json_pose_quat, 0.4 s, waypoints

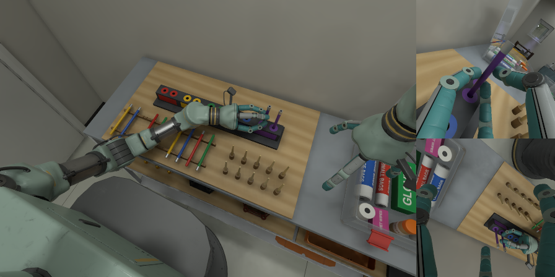R 460 -349 1092, 0 0 -100, -13 99 0, 142, tips 0 -82 147, 71 41 147, -71 41 147. L 606 -126 915, 41 -91 -4, -40 -22 89, 20, tips 0 21 147, 13 -8 150, -15 -9 147. Base. Camera 161 -168 1565, 40 24 -89, 45 -89 -4
{"right": {"position": [0.460, -0.349, 1.092], "rotation": [0.000, -0.064, 0.998, 0.001], "gripper": 0.142, "thumb": [0.000, -0.082, 0.147], "index": [0.071, 0.041, 0.147], "middle": [-0.071, 0.041, 0.147]}, "left": {"position": [0.606, -0.126, 0.915], "rotation": [0.625, 0.719, -0.018, 0.302], "gripper": 0.020, "thumb": [0.000, 0.021, 0.147], "index": [0.013, -0.008, 0.150], "middle": [-0.015, -0.009, 0.147]}, "base": [0.000, 0.000, 0.000]}

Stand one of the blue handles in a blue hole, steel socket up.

{"right": {"position": [0.460, -0.348, 1.092]}, "left": {"position": [0.571, -0.071, 0.942], "rotation": [0.513, 0.787, -0.180, 0.291], "gripper": 0.043, "thumb": [0.000, 0.029, 0.147], "index": [0.026, -0.015, 0.147], "middle": [-0.024, -0.014, 0.147]}}
